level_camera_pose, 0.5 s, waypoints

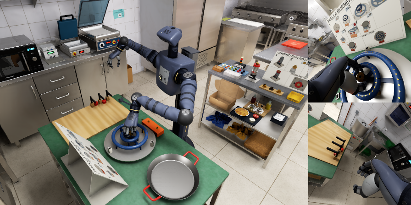R -320 722 1520, 0 100 0, -86 0 -50, 36, tips 15 22 124, 21 72 125, 4 73 126, -13 73 122, -28 75 110. L -140 864 872, 0 100 0, 31 0 95, 34, tips 16 -22 124, 24 -71 126, 6 -71 126, -10 -40 66, -21 -39 60. Base. Camera 1819, 1 59 81, 100 -2 0
R420680630500600500414500450036t500500500i500500500m500500500r500500500l500500500 L465716468500600500531500595034t500500500i500500500m500500500r500500500l500500500 B500500500

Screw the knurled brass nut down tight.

R420680630500600500413500450036i500499500 L465716468500600500556500583006t501479495i499515497m500512497r500500498l500500498
